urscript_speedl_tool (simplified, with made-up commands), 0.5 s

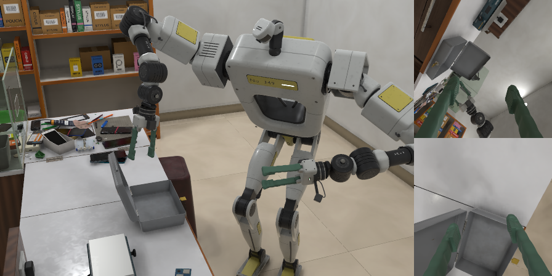R -264 819 1566, -18 97 -17, 70 24 68, 81. L 196 765 1290, -99 13 -2, -10 -85 -52, 81. Camera 988, 0 43 90, 100 1 0

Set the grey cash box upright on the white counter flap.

right: speedl(in_tool([-0.024, 0.005, 0.042, 0.15, 0.04, -0.82]), a=5)
right: rq_move(117)
left: speedl(in_tool([0.001, -0.054, 0.222, 0.11, 0.00, 1.40]), a=5)
left: rq_move(117)
